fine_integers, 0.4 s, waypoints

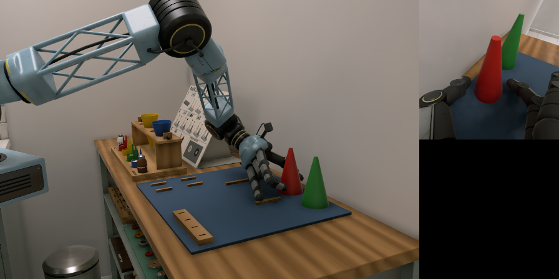R 725 -430 41, -3 -85 -53, -100 1 3, 77, tips 0 -51 176, 30 124 157, 0 49 178, -30 123 158. Base. Camera -261 -901 411, 78 59 -22, 60 -80 -4
72489,-42954,4114,15979,-15959,8586,7730,0,-5148,17566,3034,12442,15725,0,4912,17802,-3034,12318,15839,0,0,0

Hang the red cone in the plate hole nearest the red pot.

72408,-42945,3823,15847,-16140,8968,6230,0,-4237,17566,3034,12382,15696,0,3998,17803,-3034,12518,15639,-4,-2,-4
